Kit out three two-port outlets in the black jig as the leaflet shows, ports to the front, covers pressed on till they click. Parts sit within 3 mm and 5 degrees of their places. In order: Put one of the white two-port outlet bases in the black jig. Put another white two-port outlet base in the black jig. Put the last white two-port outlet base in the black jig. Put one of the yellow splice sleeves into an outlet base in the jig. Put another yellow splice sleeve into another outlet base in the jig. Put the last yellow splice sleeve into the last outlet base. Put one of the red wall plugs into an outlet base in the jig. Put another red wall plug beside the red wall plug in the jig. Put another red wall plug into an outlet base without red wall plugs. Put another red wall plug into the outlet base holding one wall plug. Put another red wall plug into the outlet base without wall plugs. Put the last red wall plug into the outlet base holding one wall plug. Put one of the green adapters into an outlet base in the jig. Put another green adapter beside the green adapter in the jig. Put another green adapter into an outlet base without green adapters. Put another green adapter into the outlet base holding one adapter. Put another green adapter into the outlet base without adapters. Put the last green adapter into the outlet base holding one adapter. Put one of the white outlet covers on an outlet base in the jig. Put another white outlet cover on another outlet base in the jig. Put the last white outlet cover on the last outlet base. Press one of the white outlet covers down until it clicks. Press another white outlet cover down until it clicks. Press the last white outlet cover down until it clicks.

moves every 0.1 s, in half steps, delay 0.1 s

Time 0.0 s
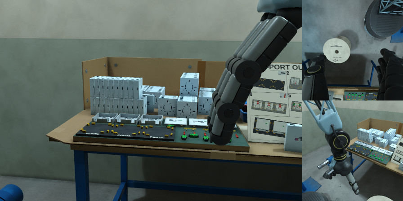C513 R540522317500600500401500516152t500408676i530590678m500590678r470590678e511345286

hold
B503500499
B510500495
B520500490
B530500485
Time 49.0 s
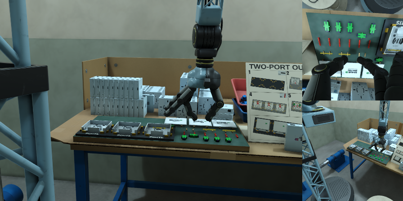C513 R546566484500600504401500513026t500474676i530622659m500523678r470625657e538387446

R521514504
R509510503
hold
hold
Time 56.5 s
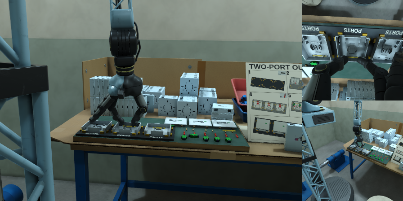C513 R479569484503597523401500513025t500475676i530621660m500523678r470623658e464389489

R540486499i500502498
R566492499
R586496499499498499500i500502498
R602500497
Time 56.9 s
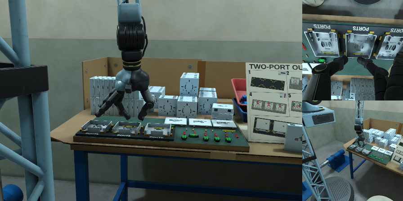C513 R487566484503597523401500513026t500474676i530623659m500523678r470625657e471385487

R607500497499500501500e615494460
R609500495e620494451
R610498497e609494449
R607498497e606496443
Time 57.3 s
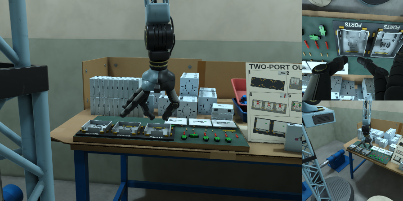C513 R509566483503598521401500513026t500474676i530623659m500523678r470625657e494383479

R607500497e608498435
R610500497e607498428
R605498497500500500500
R592498499
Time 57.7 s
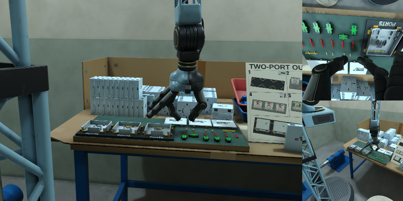C513 R533566483502598521401500512026t500474676i530623659m500523678r470625657e516383465

R581500499
R574500498
R569500497500500500500
R566500497
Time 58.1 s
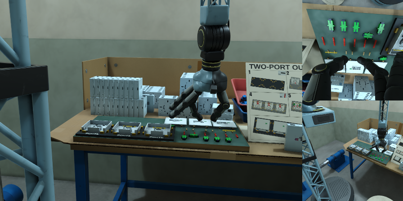C513 R551566482502598521401500512026t500474676i530623659m500523678r470625657e536385447

R565502498
R564510500
R552518500e543540436
R531516499e519528474
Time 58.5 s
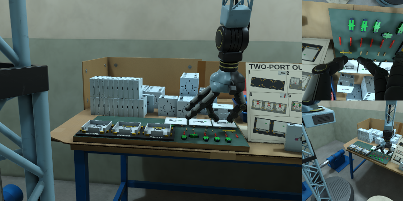C513 R565567481502598520401500512026t500474676i530623659m500523678r470625657e552392426

R510512501e504512496
R500506500e499506504
Re497500506
hold
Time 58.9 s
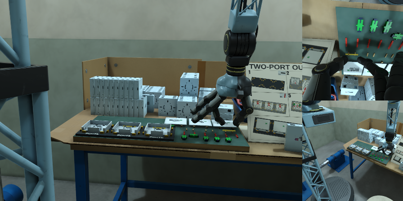C513 R569570481502598521401500512026t500474676i530623659m500523678r470625657e555396422

hold
Rt500497500m500503500
R500504497
R498508493t500498500m500502500
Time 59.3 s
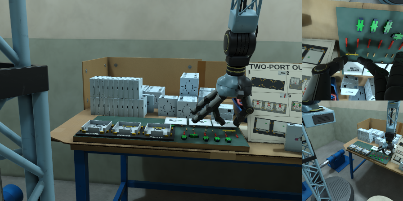C513 R569570481502598521401500512028t500473676i530623659m500525678r470625657e555396422

R498510493
R500510494
R500510497
R500510500
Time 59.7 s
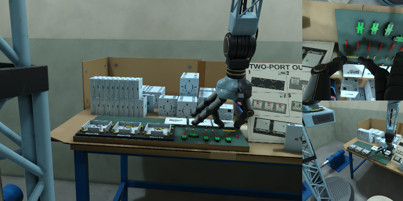C513 R569572480502598521401500512031t500472676i530623659m500526678r470625657e555397423

R500512500
R500510500
hold
hold
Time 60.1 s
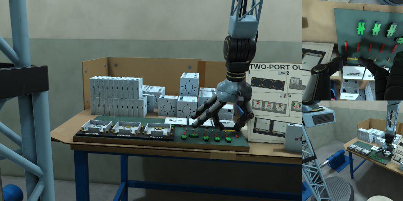C513 R569574480502598521401500512031t500472676i530623659m500526678r470625657e555399423

R499500499t500501500i500502498m500499500
Rt500504500m500496500
Rt500505500m500495500
Rt500505500m500495500
Rt500502499i500502498m500497499r500499501
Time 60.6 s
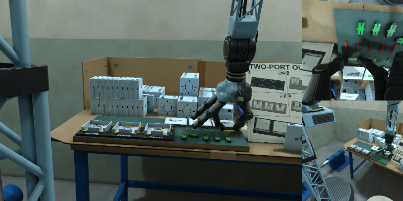C513 R569574480502598521401500512024t500475676i530622659m500522678r470625657e555399424

Rt500502499i500499500m500496499r500496504
Rt500500501i500503497m500500501r500501500
R500496500t500502500i500502498m500497500r500498502
R500490500i500502498r500496503
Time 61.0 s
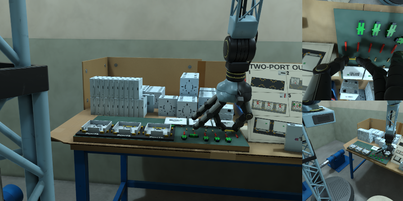C513 R569574480502598521401500512020t500477676i530619662m500520678r470624658e555399424

R497480500t500501500i500505495m500499500r500501499
R494472500i500505496m500501500
R477466503i500509492r500509492
R455468504r500505496
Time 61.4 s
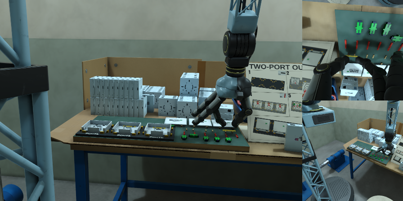C513 R568569480502598521401500512017t500478676i530620661m500519678r470621660e554395424

R438478505i500504496
R432490505
R432496505500500500500i500501499e425476594
R421498505i500503497e423480587
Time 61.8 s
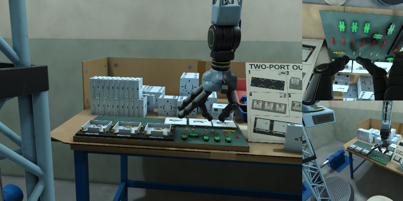C513 R555565481502598521401500512018t500478676i530622659m500519678r470625657e543386439

R404498506501500499500i500504496e418482584
R394500505e409492588
R393500506500500500500e402496586
R391500507e400500579
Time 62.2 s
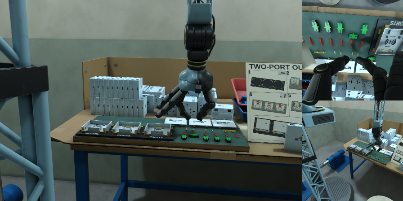C513 R534565482503597523401500513018t500478676i530622659m500519678r470625657e525382458

R391502507500500500500
R393502506
R393500506501500499500
R390500506503500500500
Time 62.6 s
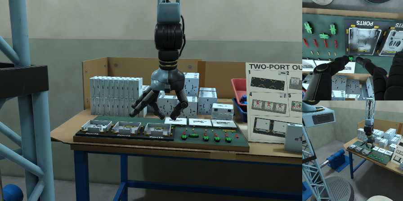C513 R511565484503597523401500513018t500478676i530622660m500519678r470625657e504382474

R391500505
R393500506
R393500506e402504531
R390502506501500501500e403504527
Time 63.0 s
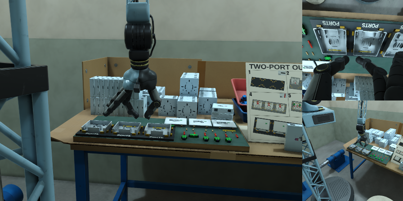C513 R488565486503597524401500513018t500478676i530622660m500519678r470625657e481383484

R391502505e399506523
R394500507e396504517
R395500506501500499500e397500513
R410502503e413504508
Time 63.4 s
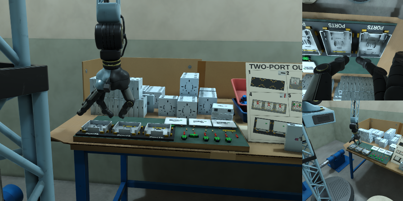C513 R465565488503597525401500513018t500478676i530622660m500519678r470625657e459384489

R429508502e429510505
R456512503501500501500e458512504
R479512502
R493506502
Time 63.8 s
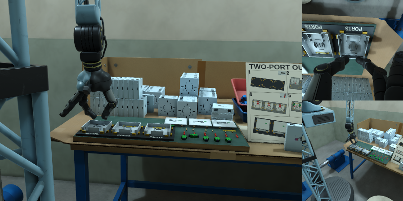C513 R452567488504596526401500514018t500478676i530622660m500519678r470625657e443386491

hold
hold
hold
R511496500t500497500m500503500
R527494498t500494500m500507500
